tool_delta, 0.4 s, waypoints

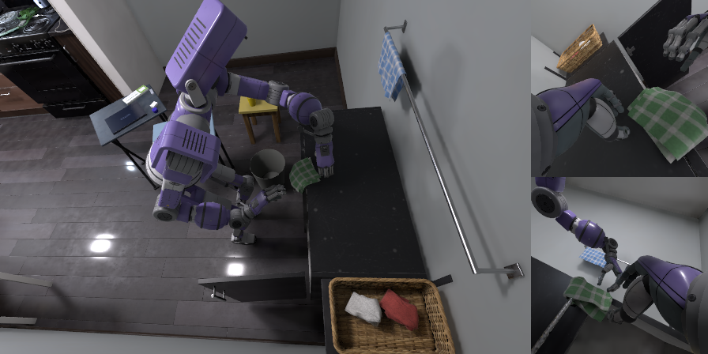R -79 962 507, 89 31 34, 29 -95 11, 56, tips 15 12 124, 21 82 126, 4 83 126, -13 83 122. L 103 908 580, 5 99 9, -5 -9 99, 30, tips 15 -24 124, 21 -69 125, 4 -69 125, -13 -70 122. Base. Camera 1750, -13 84 52, 99 15 0

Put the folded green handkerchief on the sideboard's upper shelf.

R500500500500500500501t500500500i500501500m500500500r500500500 L518513500510500486501t499500500i500499500r500500500 B500500500
